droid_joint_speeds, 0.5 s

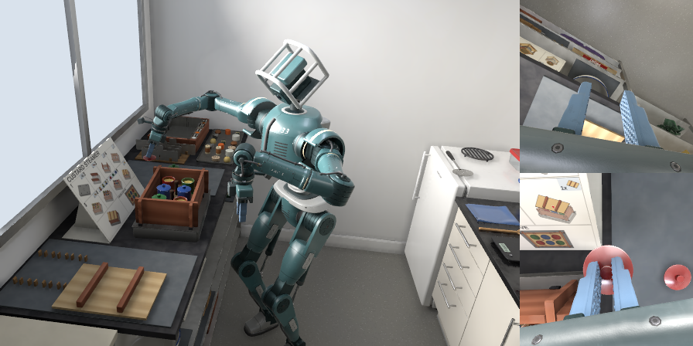R joints 79 81 -79 103 -107 78 50, 466 -473 991, 31 -16 -94, -45 -89 0, 14. L joints 96 59 -78 101 96 -106 21, 448 302 1087, 0 0 -100, 37 93 0, 34. Torso joints 416. Base. Camera 1108 1329 1838, -52 -73 -44, -83 55 6

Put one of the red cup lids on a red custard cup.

[0.33, -0.31, -0.08, 0.40, 0.06, 0.43, 0.63, 1.00, 0.00, 0.00, 0.00, 0.00, 0.00, 0.00, 0.00, 0.69, 0.000, 0.000, 0.000, 0.000]
